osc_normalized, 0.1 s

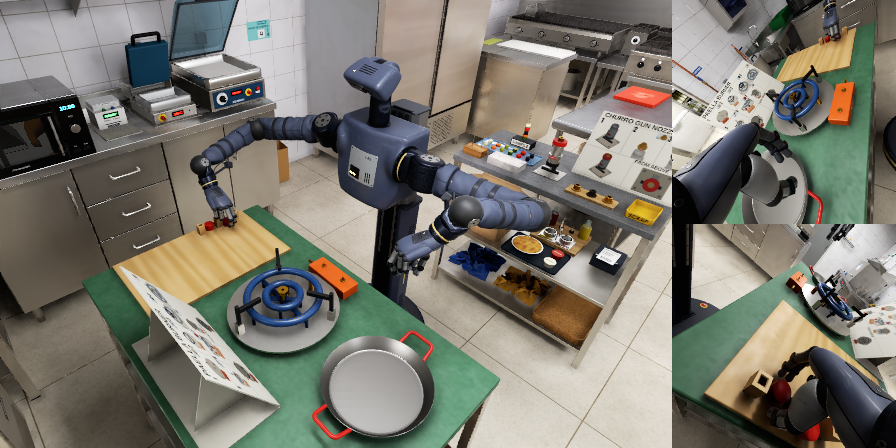R 471 -349 891, 0 0 -100, 1 100 0, 45, tips 15 17 124, 23 76 125, 6 77 126, -10 40 66, -22 39 59. L 388 417 1098, 0 0 -100, -71 71 -1, 27, tips 14 -26 124, 24 -67 125, 6 -68 125, -10 -40 66, -21 -40 59. Base. Camera 1079 863 1819, -57 -58 -59, -72 69 2

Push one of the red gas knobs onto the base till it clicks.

[0.000, 0.000, 0.000, 0.000, 0.000, 0.000, 0.06, 0.000, 0.000, 0.000, 0.000, 0.000, 0.000, 0.000, 0.000, 0.000, 0.000, 0.000, 0.000, 0.000, 0.000, 0.000, 0.000, 0.000, 0.000, 0.000, 0.000, 0.000, 0.45, 0.000, 0.000, 0.000, 0.000, 0.000, 0.000, 0.000, 0.000, 0.000, 0.000, 0.000, 0.000, 0.000, 0.000, 0.000, 0.000, 0.000, 0.000]
